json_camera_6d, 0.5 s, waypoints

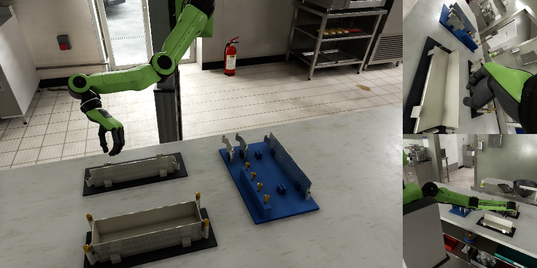R -295 52 888, -9 97 23, 96 14 -25, 21, tips 15 29 124, 21 65 126, 4 65 125, -13 65 121. Base. Camera 712, 0 -80 -60
{"arm": {"position": [-0.295, 0.052, 0.888], "rotation": [0.273, -0.202, 0.941, 0.958, 0.144, -0.247], "gripper": 0.021, "thumb": [0.015, 0.029, 0.124], "index": [0.021, 0.065, 0.126], "middle": [0.004, 0.065, 0.125], "ring": [-0.013, 0.065, 0.121]}, "base": [0.000, 0.000, 0.000]}

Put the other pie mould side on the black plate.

{"arm": {"position": [-0.298, 0.052, 0.889], "rotation": [0.276, -0.202, 0.940, 0.958, 0.139, -0.251], "gripper": 0.021, "thumb": [0.015, 0.029, 0.124], "index": [0.021, 0.065, 0.126], "middle": [0.004, 0.065, 0.125], "ring": [-0.013, 0.065, 0.121]}, "base": [0.013, 0.000, 0.036]}
